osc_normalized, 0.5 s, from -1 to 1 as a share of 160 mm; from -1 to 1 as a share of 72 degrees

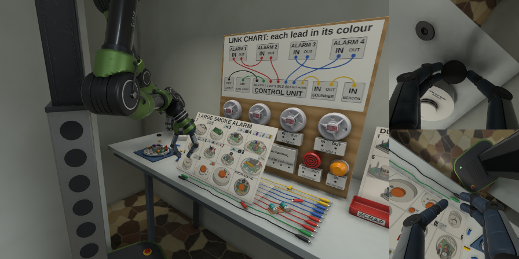R 268 -114 137, -4 -3 -100, -87 50 2, 21, tips 0 -20 145, 12 18 147, -12 18 146. L 478 590 51, -1 -1 -100, 64 77 -2, 43, tips 0 31 145, 12 -29 147, -12 -29 146. Base. Camera -72 -860 474, 44 85 -27, 89 -46 1

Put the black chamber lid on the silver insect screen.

[0.000, 0.001, 0.000, 0.000, 0.000, 0.000, 0.67, 0.000, 0.000, 0.000, 0.000, 0.000, 0.000, 0.000, 0.000, 0.000, -0.260, -0.325, 0.121, 0.004, 0.009, 0.036, 0.55, 0.000, 0.000, 0.000, 0.000, 0.000, 0.000, 0.000, 0.000, 0.000, 0.000, 0.000, 0.000]
